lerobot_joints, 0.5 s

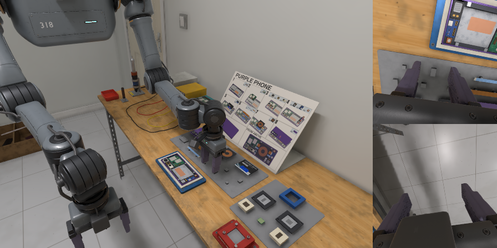R joints 33 -8 -12 57 -1 -91 15, 598 -103 99, 0 0 -100, 0 -100 0, 94. L joints 17 2 -7 75 62 -95 35, 495 295 62, 0 0 -100, -100 -2 0, 51. Torso joints 517. Base. Camera 973 -103 603, -73 45 -52, 53 85 -1
{"right_j1.pos": 33.1, "right_j2.pos": -8.0, "right_j3.pos": -11.9, "right_j4.pos": 56.6, "right_j5.pos": -0.5, "right_j6.pos": -90.5, "right_j7.pos": 14.9, "right_grip.pos": 100, "left_j1.pos": 17.1, "left_j2.pos": 2.4, "left_j3.pos": -6.7, "left_j4.pos": 75.3, "left_j5.pos": 61.9, "left_j6.pos": -94.7, "left_j7.pos": 35.2, "left_grip.pos": 54, "t1.pos": 517.0, "forward.pos": 0.0, "left.pos": 0.0, "turn_left.pos": 0.0}

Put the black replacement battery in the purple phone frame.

{"right_j1.pos": 33.1, "right_j2.pos": -8.0, "right_j3.pos": -12.0, "right_j4.pos": 56.6, "right_j5.pos": -0.5, "right_j6.pos": -90.5, "right_j7.pos": 14.9, "right_grip.pos": 100, "left_j1.pos": 26.9, "left_j2.pos": 3.4, "left_j3.pos": 13.1, "left_j4.pos": 60.2, "left_j5.pos": 49.2, "left_j6.pos": -86.0, "left_j7.pos": 29.4, "left_grip.pos": 88, "t1.pos": 517.0, "forward.pos": -0.1, "left.pos": 0.1, "turn_left.pos": 0.0}
